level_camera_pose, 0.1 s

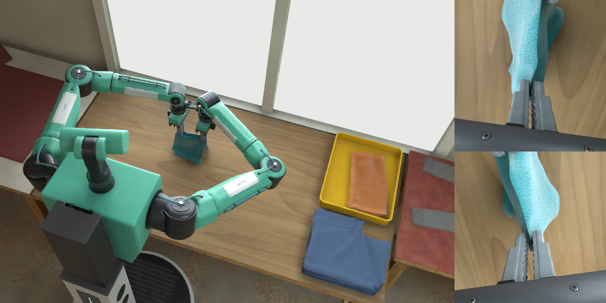R -48 1644 1279, -9 99 -4, 33 7 94, 8. L -145 1643 1308, 5 100 -8, -34 -6 -94, 4. Base. Camera 1780, 3 81 59, 100 -3 0
R488911570491599496533507594008 L464911577505600492466494406004 B500500500

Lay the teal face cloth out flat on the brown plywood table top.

R490916575491600496533506594007 L466915582504600492466494406000
